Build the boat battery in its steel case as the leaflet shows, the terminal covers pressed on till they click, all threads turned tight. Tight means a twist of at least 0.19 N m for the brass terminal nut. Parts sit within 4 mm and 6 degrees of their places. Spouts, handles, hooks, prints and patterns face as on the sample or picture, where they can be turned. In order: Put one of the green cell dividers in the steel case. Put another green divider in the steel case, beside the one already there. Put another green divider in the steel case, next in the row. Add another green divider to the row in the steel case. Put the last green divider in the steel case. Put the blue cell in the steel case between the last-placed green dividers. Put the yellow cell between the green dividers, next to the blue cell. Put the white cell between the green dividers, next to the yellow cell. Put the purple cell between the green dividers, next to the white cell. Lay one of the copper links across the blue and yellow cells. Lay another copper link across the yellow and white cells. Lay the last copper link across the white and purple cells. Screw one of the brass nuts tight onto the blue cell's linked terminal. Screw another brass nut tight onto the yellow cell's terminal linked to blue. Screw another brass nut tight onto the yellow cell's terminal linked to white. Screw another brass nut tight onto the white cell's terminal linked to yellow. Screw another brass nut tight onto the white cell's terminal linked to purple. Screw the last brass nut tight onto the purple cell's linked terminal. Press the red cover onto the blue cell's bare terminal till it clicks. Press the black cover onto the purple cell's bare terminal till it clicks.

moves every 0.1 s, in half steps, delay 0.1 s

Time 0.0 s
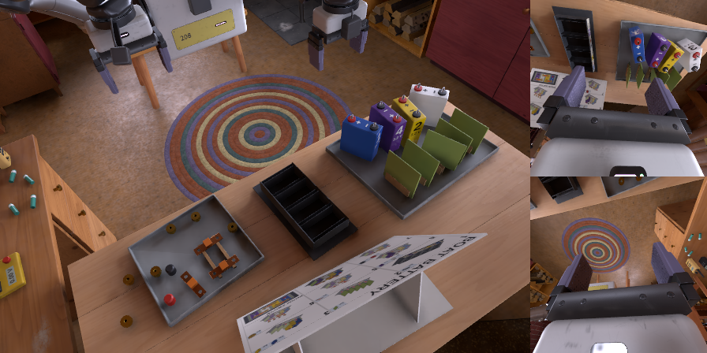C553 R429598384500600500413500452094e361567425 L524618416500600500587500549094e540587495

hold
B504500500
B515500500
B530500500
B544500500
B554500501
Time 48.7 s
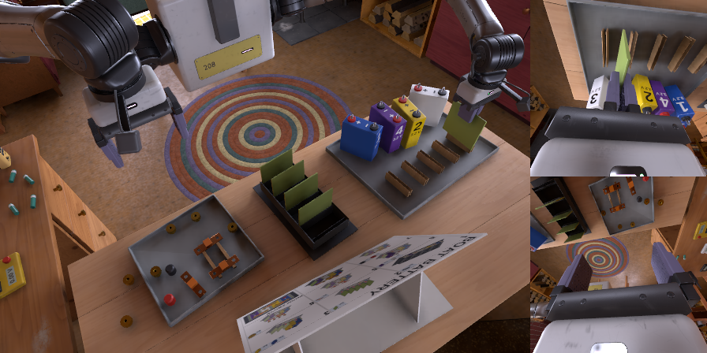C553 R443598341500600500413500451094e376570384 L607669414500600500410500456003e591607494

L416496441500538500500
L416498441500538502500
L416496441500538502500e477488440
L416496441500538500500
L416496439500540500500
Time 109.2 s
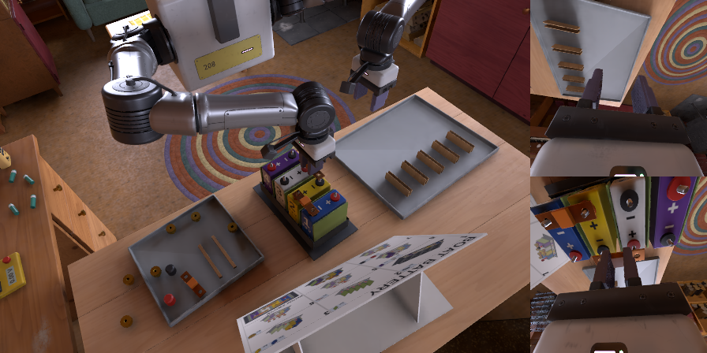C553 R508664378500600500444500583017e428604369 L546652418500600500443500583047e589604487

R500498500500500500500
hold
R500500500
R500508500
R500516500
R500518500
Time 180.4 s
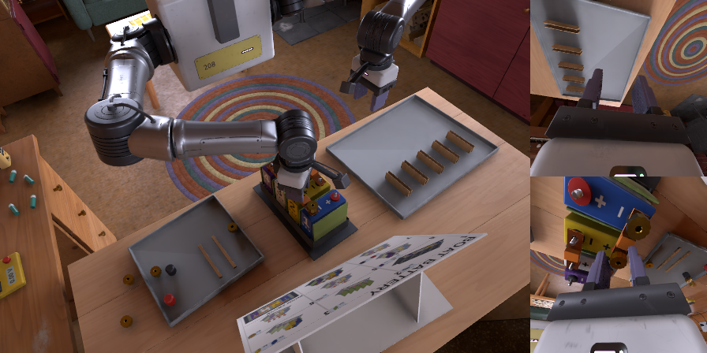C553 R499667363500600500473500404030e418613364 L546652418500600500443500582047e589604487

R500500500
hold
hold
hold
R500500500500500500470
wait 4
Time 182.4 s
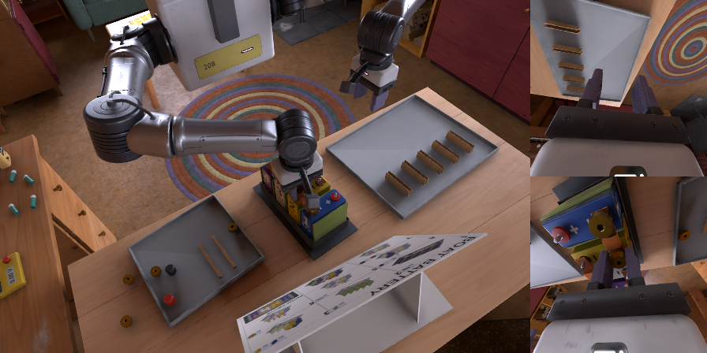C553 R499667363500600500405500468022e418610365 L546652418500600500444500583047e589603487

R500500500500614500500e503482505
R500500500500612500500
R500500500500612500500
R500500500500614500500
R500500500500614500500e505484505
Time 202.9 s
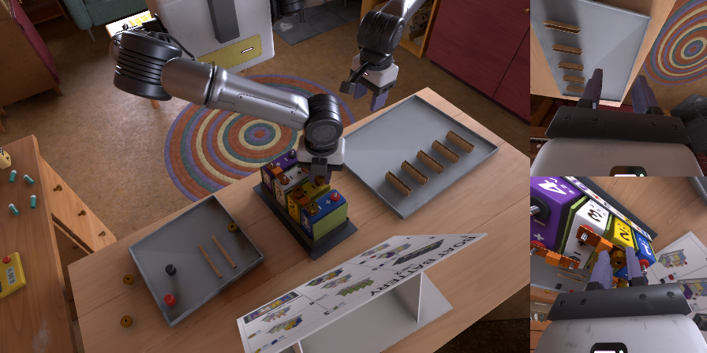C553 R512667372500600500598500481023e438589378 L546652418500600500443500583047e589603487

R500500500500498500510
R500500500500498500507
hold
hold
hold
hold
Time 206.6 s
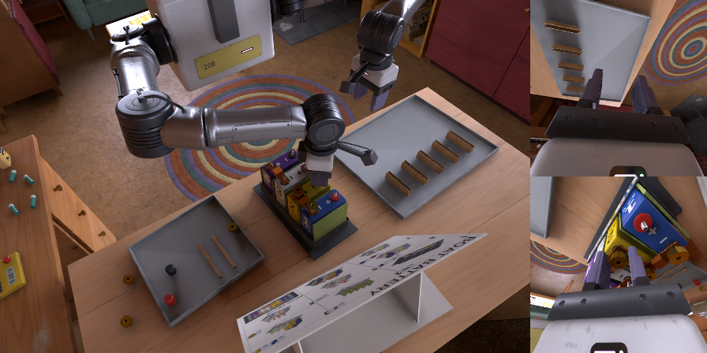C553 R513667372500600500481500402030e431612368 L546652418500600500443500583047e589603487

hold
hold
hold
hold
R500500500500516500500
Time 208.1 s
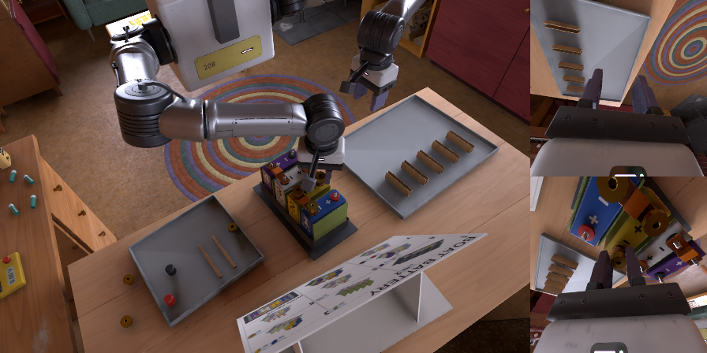C553 R512667372500600500406500535023e432606370 L546652418500600500444500583047e589603487

R500500500500614500500e505480507
R500500500500612500500
R500500500500612500500
R500500500500614500500
R502500500500614502500e508476511
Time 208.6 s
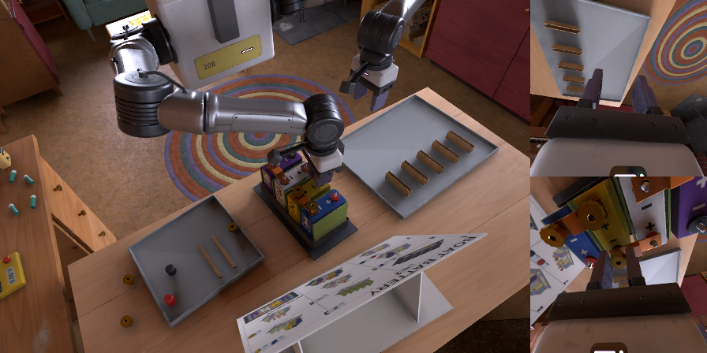C553 R512667372500600500474500596023e433602371 L546652418500600500444500583047e589604487

R502500500500612502500
R502500500500612500500
R500500500500612498500
R500500500500614500500e508474513
R500500500500614500500
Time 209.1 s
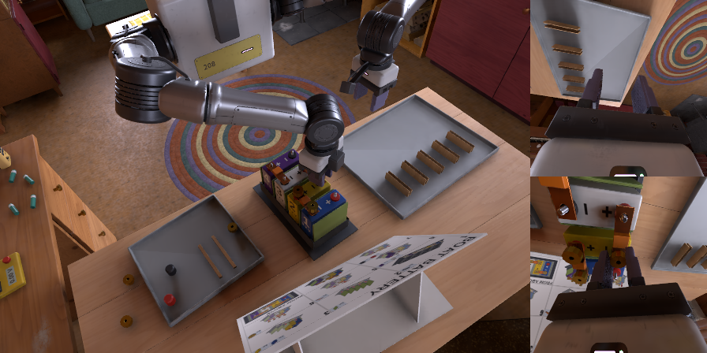C553 R513667372500600500570500571022e434597373 L546652418500600500443500582047e589603487

R500500502500614500500
R500500502500604500500
R500500502500586500500
R500500502500558500500e508482513
R500500502500528500500
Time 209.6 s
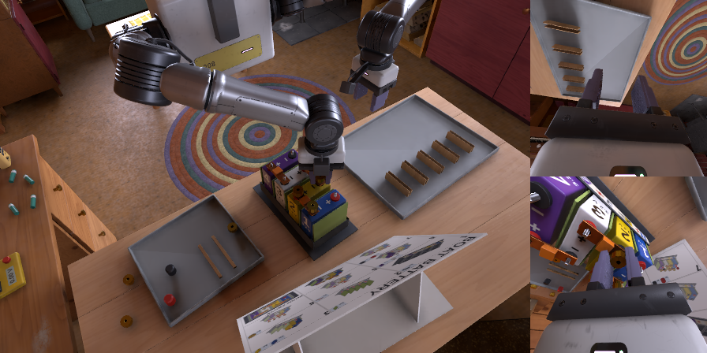C553 R512667372500600500599500488022e437590377 L546652418500600500443500583047e589603487

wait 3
R502500502500498500510
R502500502500498500508
hold
hold
R500500500
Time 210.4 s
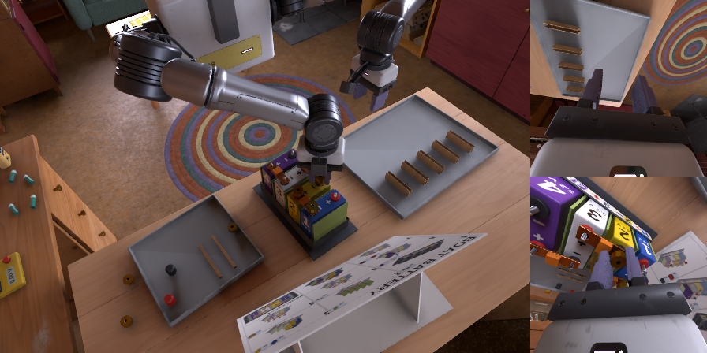C553 R512667372500600500598500481027e437589378 L546652418500600500443500583047e589604487

hold
R498500498500484500500
R500500500500456500500
R500500500500428500500
R500500500500404500500
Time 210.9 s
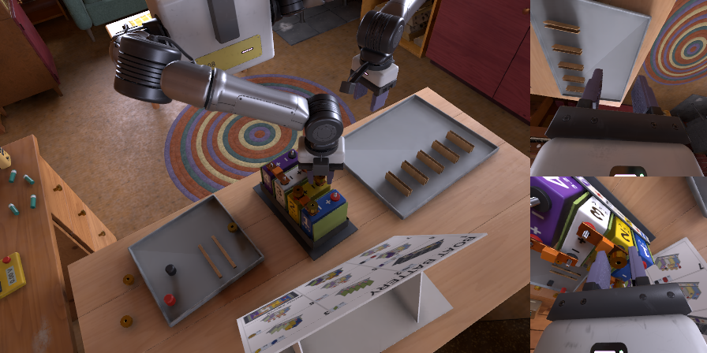C553 R512667372500600500600500496030e437590377 L546652418500600500443500583047e589604487

R500502500500392500500
R500500500500388500500
R500500500500386500500e494520489
R500500500500386500500
R500500500500388500500
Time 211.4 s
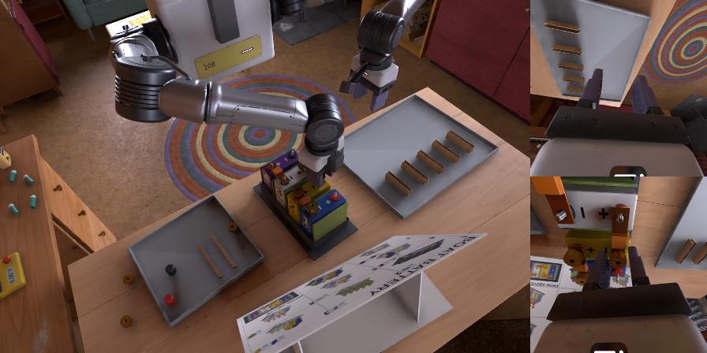C553 R513667372500600500560500580030e434597373 L546652418500600500443500583047e589604487

R500500500500388500500
R500500500500388500500
R500500500500386500500e497516493
R500500500500386500500
R500500500500388500500
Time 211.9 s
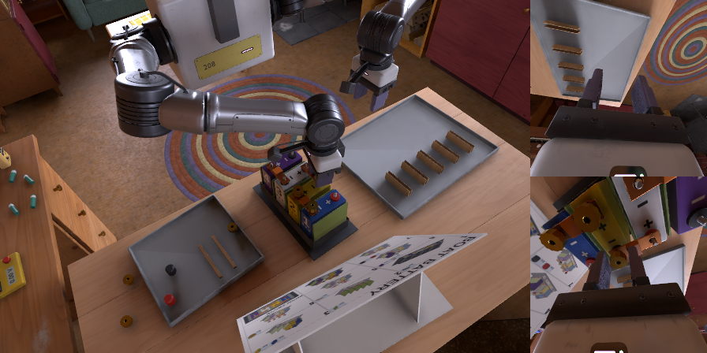C553 R513667372500600500451500587030e433603371 L546652418500600500443500583047e589603487

R500502500500388500500
R500500498500388500500
R500500500500386500500e496510497
R500500500500386500500
R500500500500388500500
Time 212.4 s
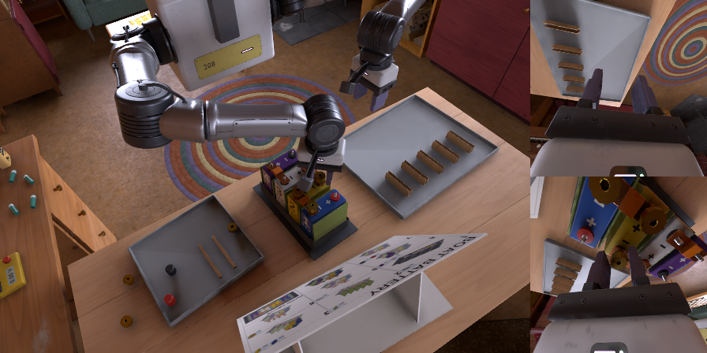C553 R512667372500600500401500512030e432607369 L546652418500600500443500582047e589604487

R500500500500388500500
R500500500500386500500
R500500500500386500500
R500500500500396500500e498508498
R500500500500414500500
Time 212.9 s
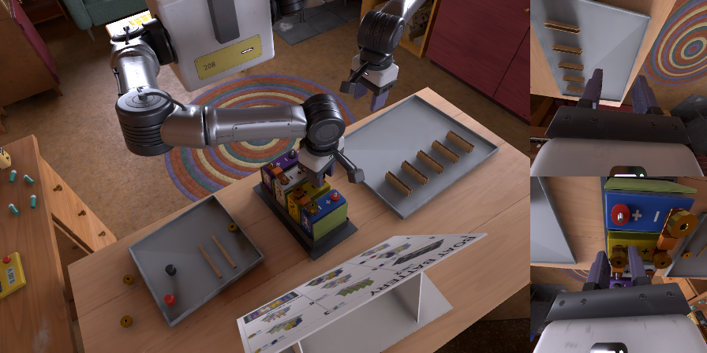C553 R513667372500600500440500420030e431612368 L546652418500600500443500582047e589604487

R500500500500440500500
R500502500500472500500
R500500500
hold
hold
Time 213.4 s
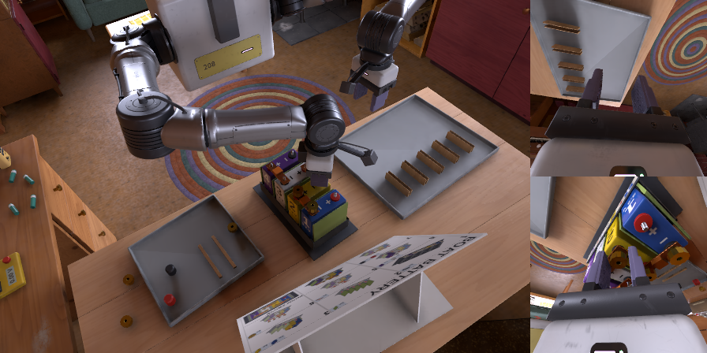C553 R512667372500600500482500402030e431613368 L546652418500600500443500583047e589604487

R500500500500500500470
hold
hold
hold
hold
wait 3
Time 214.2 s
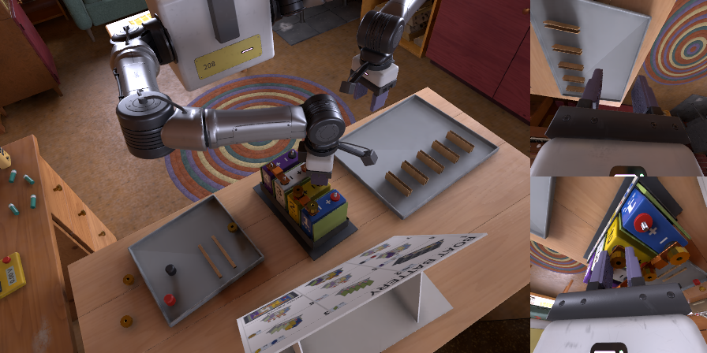C553 R512667372500600500482500402022e431613368 L546652418500600500443500583047e589604487

R500500500500524500500
R500500500500566500500
R500500500500598500500e502488502
R500500500500608500500
R500500500500612500500
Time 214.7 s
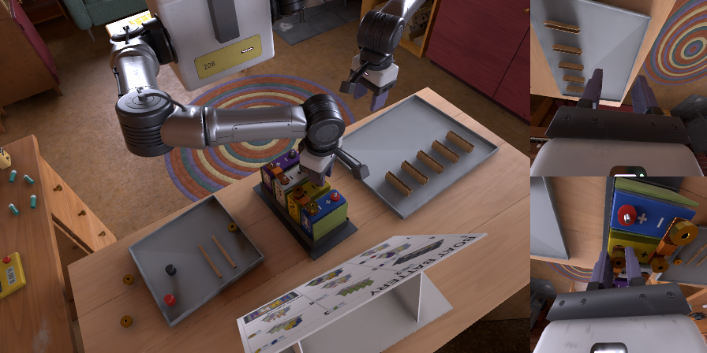C553 R512667372500600500435500424022e431612368 L546652418500600500443500583047e589603487

R500500500500614500500e503484505
R500500500500614500500
R500500500500612500500
R500500500500612500500e503484505
R500500500500612500500
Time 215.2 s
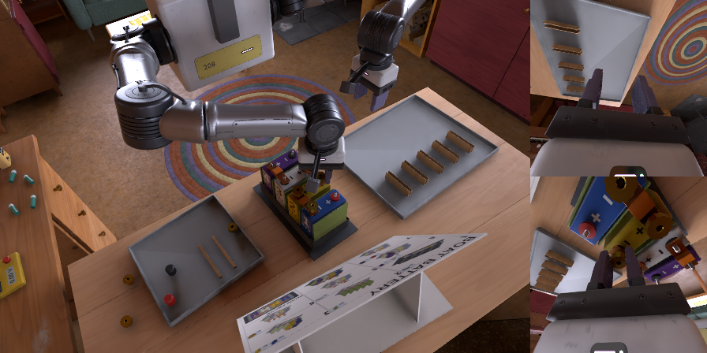C553 R512667372500600500402500518022e432608369 L546652418500600500443500582047e589604487

R500500500500612500500
R500500500500614500500e505480507
R500500500500614500500
R500500500500614500500
R500500500500612500500
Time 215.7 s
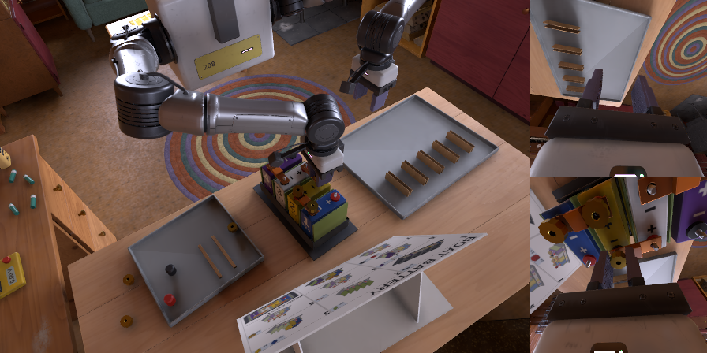C553 R512667372500600500466500594022e433603371 L546652418500600500443500583047e589603487

R500500500500612500500e506476511
R500500500500614500500
R500500500500614500500
R500500500500612500500
R500500500500612500500e508474513
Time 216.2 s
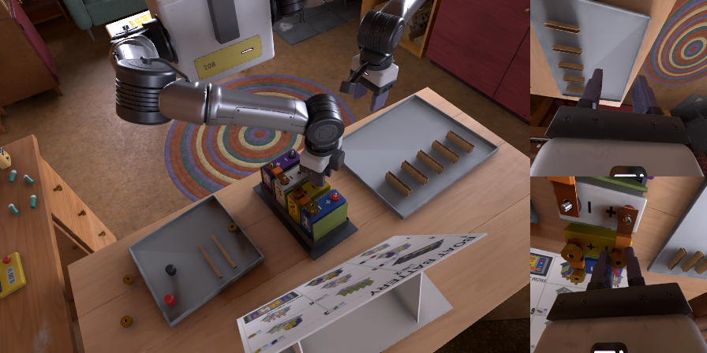C553 R512667372500600500565500576022e434598373 L546652418500600500443500582047e589604487

R500500500500614500500
R500500500500614500500
R500500500500614500500
R500500500500612500500
R500500500500610500500
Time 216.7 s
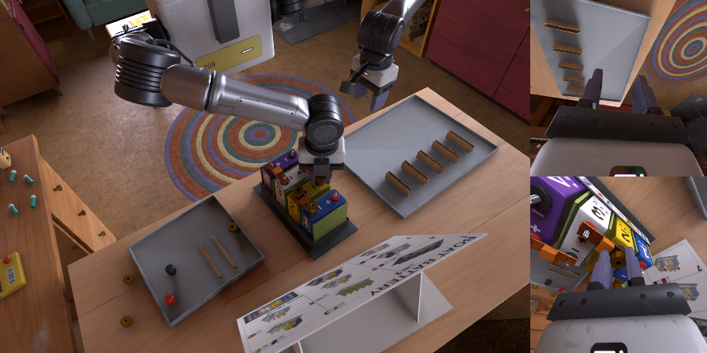C553 R512667372500600500598500482022e437591377 L546652418500600500443500583047e589604487

R500500500500608500500e508484511
R500500500500584500500
R500500500500544500500
hold
hold
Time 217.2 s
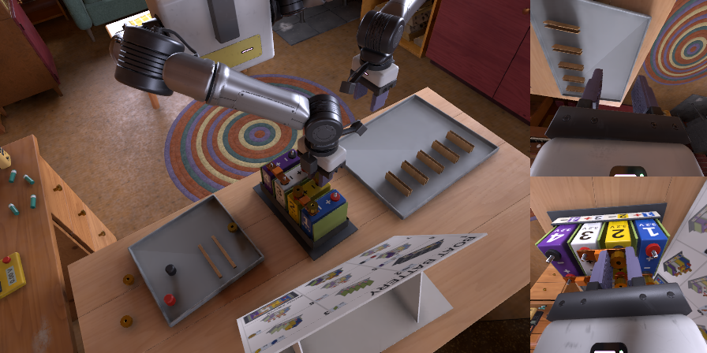C553 R512667372500600500566500425023e439587380 L546652418500600500443500583047e589604487

R500500500500502500510
hold
hold
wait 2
R500500500500502500500
hold
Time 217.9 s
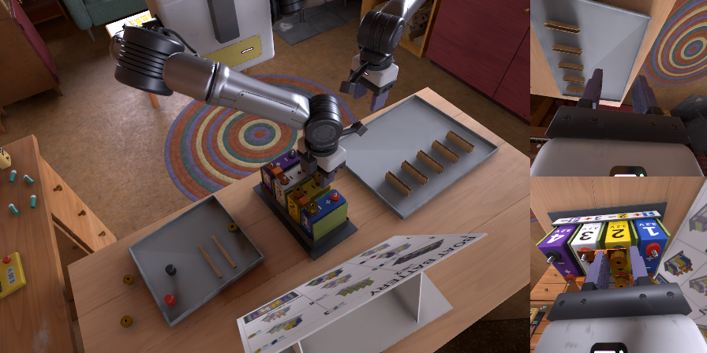C553 R512667372500600500565500424033e439587380 L546652418500600500443500583047e589604487

hold
R492480497500494500500
R481462493500486500500
R454464481500468500500
R428482471500450500500
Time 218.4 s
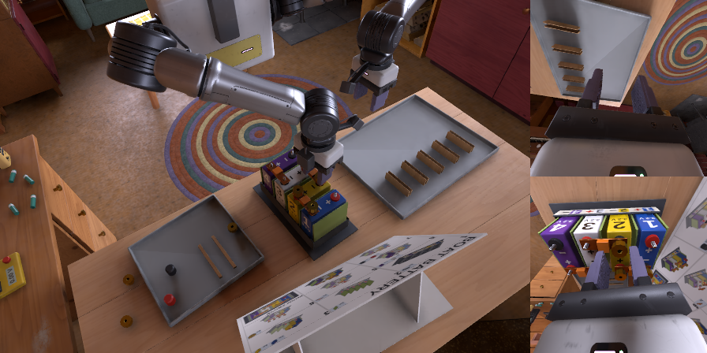C553 R510662371500600500570500429033e436585380 L546652418500600500443500582047e589604487

R408492464500436500500
R401500462500430500500
R399508462500428500500
R399516460500428500500
R401524460500430502500
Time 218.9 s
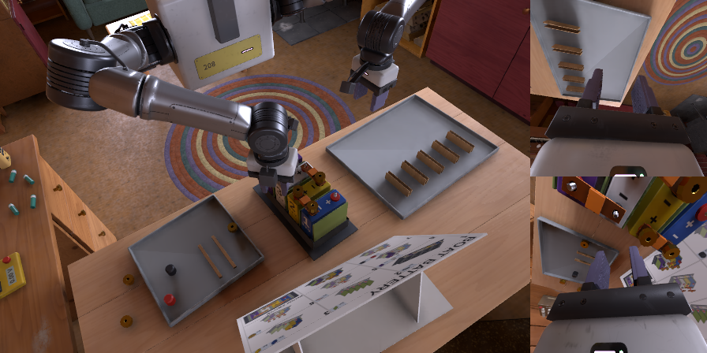C553 R484662361501600500598499482033e411586372 L546652418500600500443500583047e589604487

R403528463500432502500
R405530463500430500500
R403532461500430500500e402552491
R403532461500430502500e401554497
R403530463500432500500
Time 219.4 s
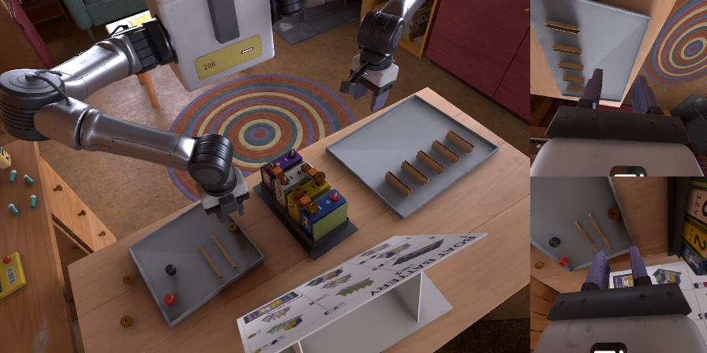C553 R458670351500600500589500545033e385596368 L546652418500600500443500583047e589604487

R403530463500430500500
R403532461500430500500
R403530461500430500500e420548520
R403530463498430500500e423546525
R403530463498430502500
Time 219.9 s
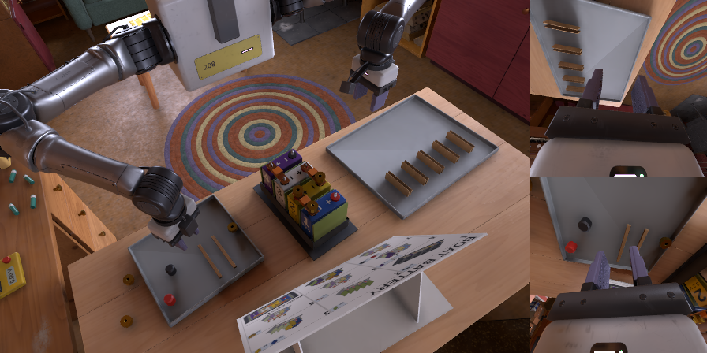C553 R429679340501600500538500592033e357611373 L546652418500600500443500583047e589604487

R403530461500430502500
R405530461500430500500
R405530463500432500500
R412532466500436500500
R424532470500444500500
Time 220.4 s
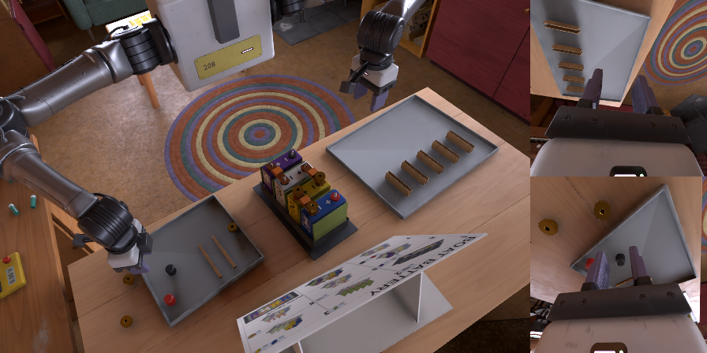C553 R406686331500600500482500598033e345617379 L546652418500600500443500583047e589604487

R447530478498460500500
R468528487498476502500
R487518494
hold
R502500500500500500500
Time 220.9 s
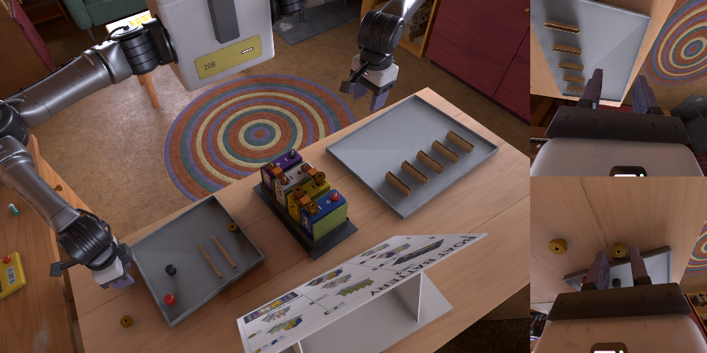C553 R395693327500600500458500591033e340621382 L546652418500600500443500582047e589604487

hold
R500502500
R500514500
R502528500
R502530500
R500524500
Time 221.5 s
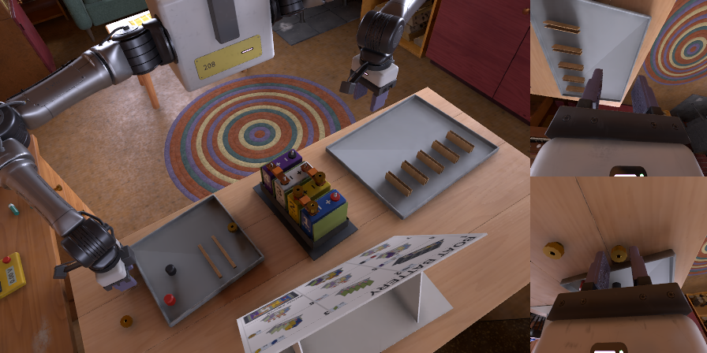C553 R396696327500600500457500590033e341622381 L546652418500600500443500583047e589604487

R498512500
hold
hold
R500500500500500500467
hold
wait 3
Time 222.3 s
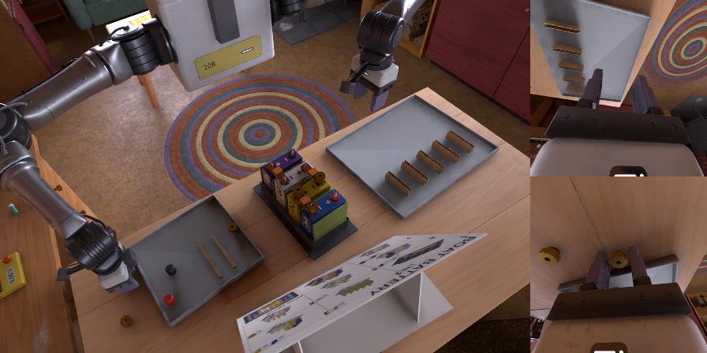C553 R396699327500600500457500591028e342623381 L546652418500600500443500583047e589604487

hold
R500496500
R502472500
R506446503500496500500
R519436509500486500500
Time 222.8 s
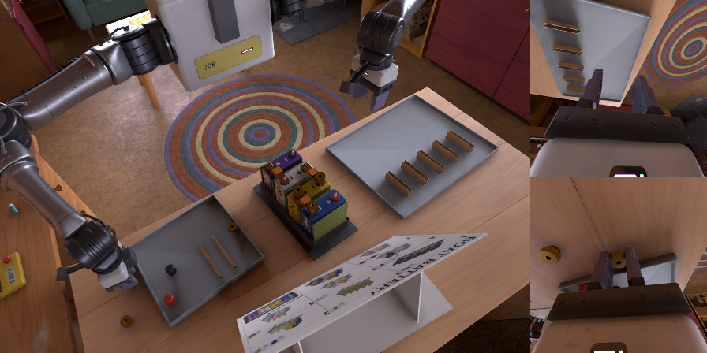C553 R396697327500600500457500590022e341623381 L546652418500600500443500583047e589604487

R537440520500474500500
R564452532502456500500
R584464543502440500500
R594470549500434500500
R595472551500434500500
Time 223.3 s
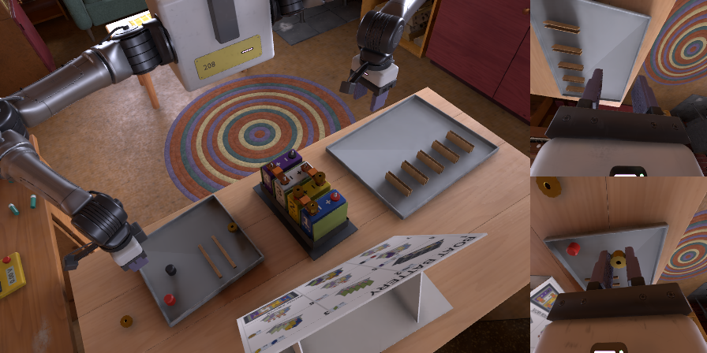C553 R409682334500600500431500573022e344619380 L546652418500600500443500582047e589604487

R596472549500434500500e553474470
R596472549500434500500e561470469
R596470549500434500500
R596472549502432498500
R596472549502432498500
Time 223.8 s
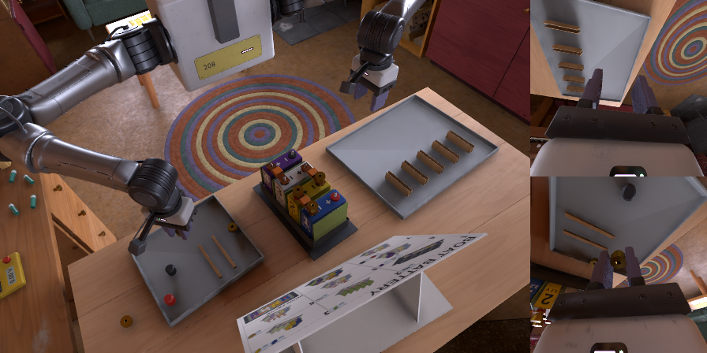C553 R437674348500600499401500513022e362611370 L546652418500600500443500583047e589604487

R594472549500434500500e579476476
R594472549500434500500e586474479
R596472549500434500500e586478483
R594472549500434500500e587480487
R594472549500434500500
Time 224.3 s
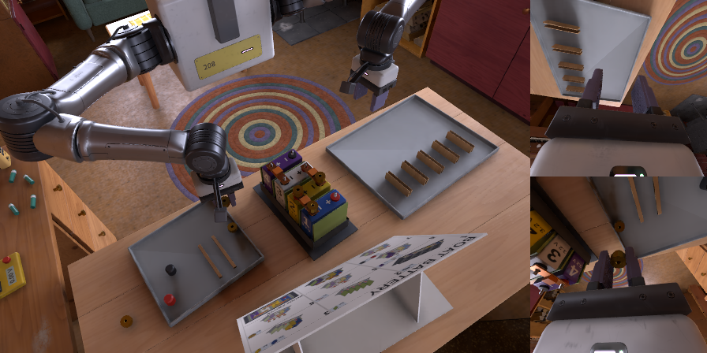C553 R460667360500600500410500457022e380607365 L546652418500600500443500583047e589604487

R596472549500434498500
R596474549500432498500
R595480551500432500500
R595488551500432500500e600494509
R592498547500436500500e595496515
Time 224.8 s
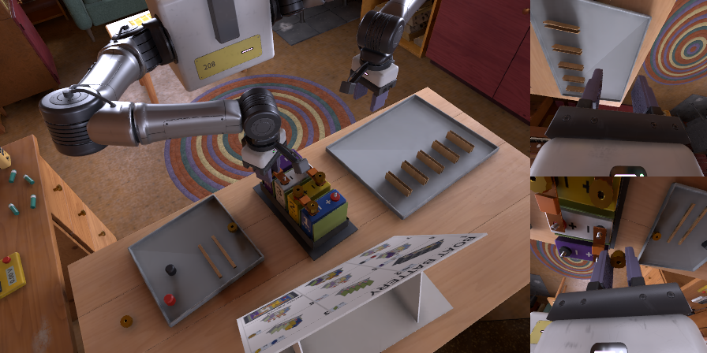C553 R486660373500600500452500412022e405604364 L546652418500600500443500583047e589604487

R581504541500444500500
R560512531500458500500
R537514520500472498500
R517510509
hold
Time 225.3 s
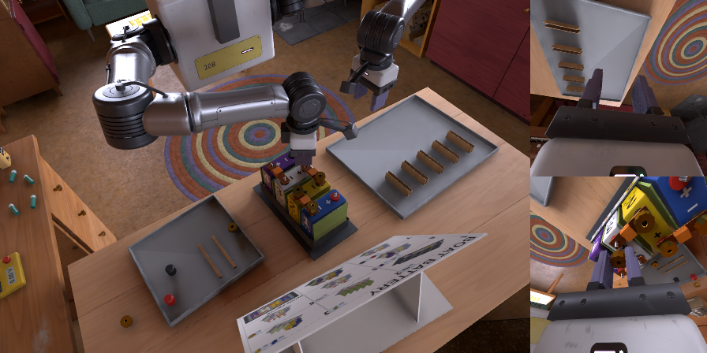C553 R504662383500600500496500400022e425605367 L546652418500600500443500583047e589604487

R500500500500500500500
hold
R500502500
R500510500
R500516498
R500520500
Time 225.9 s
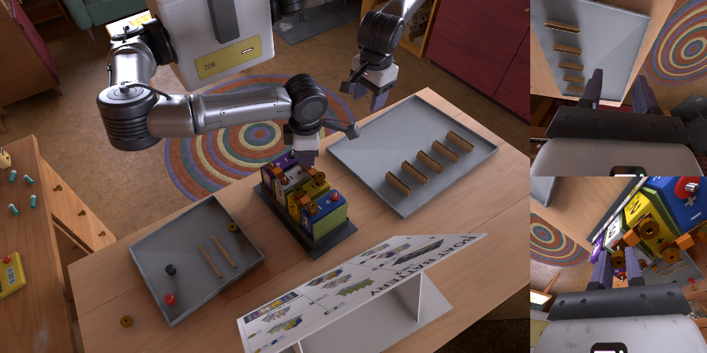C553 R505664383500600500497500400022e426607367 L546652418500600500443500583047e589604487

R500518500500504500500
R500512500500528500500
R500504500500558500500
R500502500500586500500
R500502500500606500500e503482505
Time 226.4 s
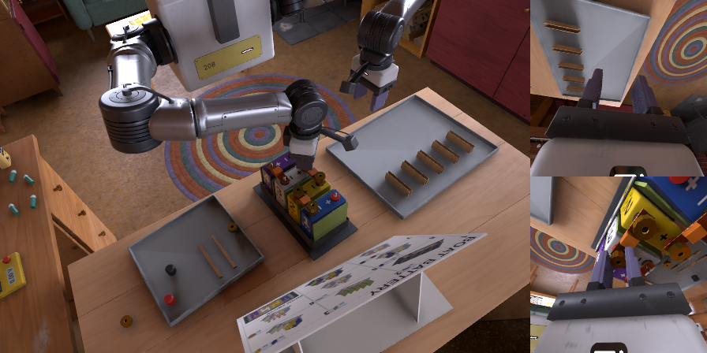C553 R505667383500600500460500408022e426607367 L546652418500600500443500583047e589604487

R500502500500614500500
R500502500500614500500
R500502500500612500500e505482507
R500502500500612500500
R500502500500612500500
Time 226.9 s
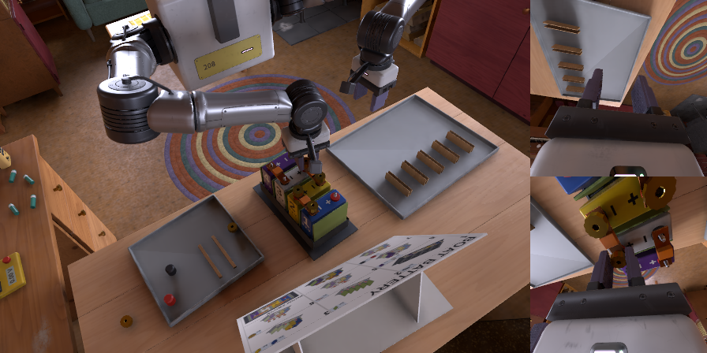C553 R505667383500600500402500478022e426603368 L546652418500600500443500583047e589604487

R500502500500614500500e507478509
R500502500500614500500
R500502500500614500500
R500502500500612500500e506476511
R500502500500612500500
